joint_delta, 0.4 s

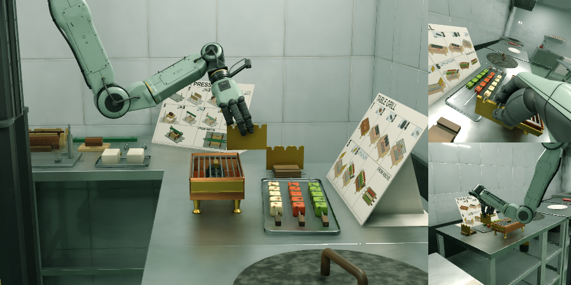R joints -15 14 103 -46 -105 96, 611 -22 163, 33 -7 -94, -4 -100 6, 1, tips 20 46 149, 31 66 150, 8 66 150, -14 52 68. Torso joints 836. Base. Camera 422 -1759 529, 5 97 -23, 100 -6 -1

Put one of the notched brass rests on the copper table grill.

R509400667487456442499t502519493i498491497m499491495r500499500
